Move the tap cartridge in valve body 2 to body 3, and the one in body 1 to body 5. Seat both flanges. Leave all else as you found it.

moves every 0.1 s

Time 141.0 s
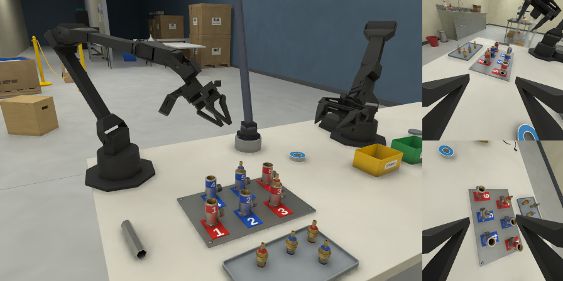C522 R509562429562577484526460412066 L582573455428538442439505579066

hold
hold
hold
hold
hold
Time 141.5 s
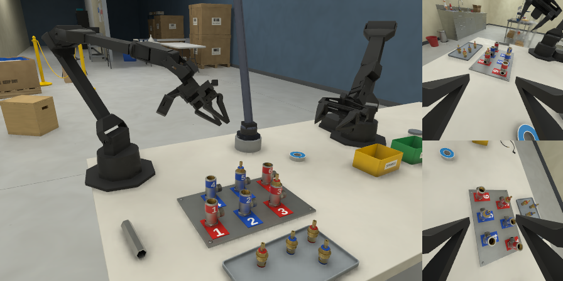C522 R508561429564576484526460412066 L582573455428538442439505579066

hold
hold
hold
hold
hold
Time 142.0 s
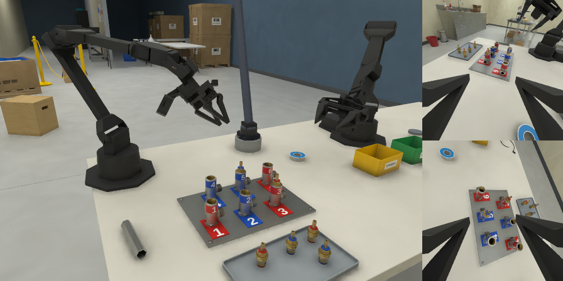C522 R508561429564576484526460412066 L582573455428538442439505579066

done
